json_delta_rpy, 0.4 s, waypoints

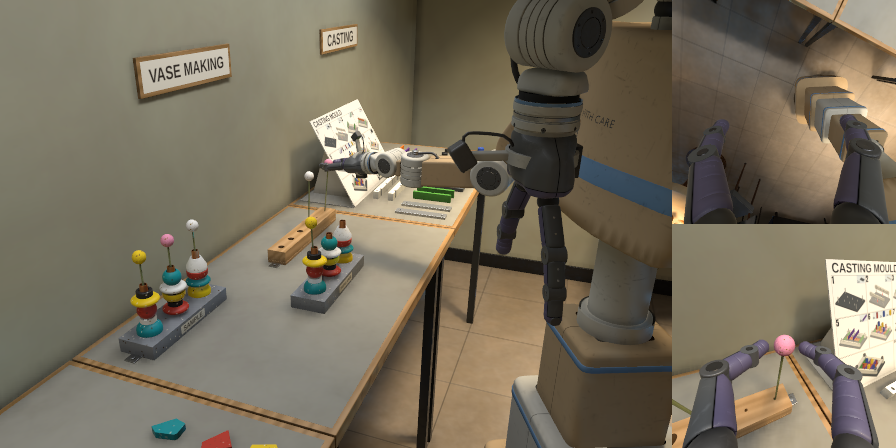R 504 -699 180, 66 -72 -21, -74 -68 0, 34, tips 0 -26 146, 0 25 147. L 324 367 371, 0 0 -100, 0 -100 0, 126, tips 0 75 146, 0 -74 147. Base. Camera 533 889 640, -3 -93 -38, -100 3 -1

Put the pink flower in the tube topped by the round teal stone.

{"right": {"position": {"x": 1.2, "y": -2.3, "z": 0.3}, "grip": 0.26, "thumb": {"thumb_x": 0.0, "thumb_y": 2.5, "thumb_z": 0.0}, "index": {"index_x": 0.0, "index_y": -3.0, "index_z": 0.0}}, "left": {"position": {"x": -0.8, "y": -0.1, "z": 0.3}, "rotation": {"roll": -0.1, "pitch": 0.0, "yaw": 0.0}}, "base": {"forward": 0.0, "left": -0.1, "turn_left": 0.0}}
